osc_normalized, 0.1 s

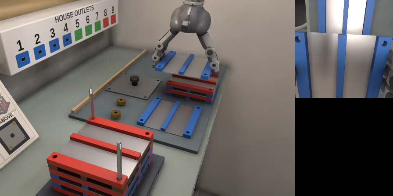R 588 -150 153, 2 1 -100, 97 25 2, 152, tips 0 -98 173, 30 82 178, 0 82 178, -30 81 178. Base. Camera 270 530 462, 47 -72 -51, -82 -57 4

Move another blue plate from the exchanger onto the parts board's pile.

[0.007, -0.124, -0.072, 0.000, 0.000, 0.000, -0.84, 0.000, 0.000, 0.000, 0.000, 0.000, 0.000, 0.000, 0.000, 0.000, 0.000, 0.000, 0.000, 0.000, 0.000, 0.000]
